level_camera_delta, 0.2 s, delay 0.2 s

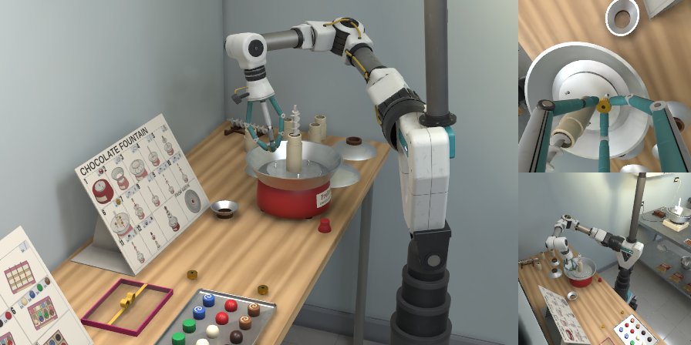R 37 905 2157, 22 97 -9, -15 12 98, 19, tips 0 -16 199, 13 7 199, -14 7 199. Base. Camera 1078, 0 42 91, 100 0 0

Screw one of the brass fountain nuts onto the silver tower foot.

R510526501500498500485t500513496i488491495m512490495 B500500500
